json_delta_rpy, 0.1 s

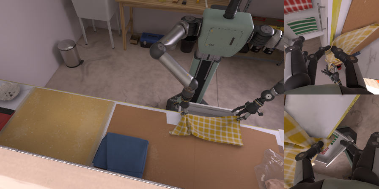R 475 -169 872, -6 -4 -100, -76 -65 7, 45, tips 0 -32 145, 23 101 131, 0 31 146, -23 101 131. L 458 238 883, 41 -49 -77, 89 2 46, 0, tips 0 7 145, 23 -77 145, 0 -9 148, -23 -77 146. Base. Camera 1230 -285 1979, -59 -14 -79, -23 97 1

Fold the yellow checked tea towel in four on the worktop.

{"right": {"position": {"x": 0.8, "y": -1.2, "z": -1.4}, "grip": 0.36}}
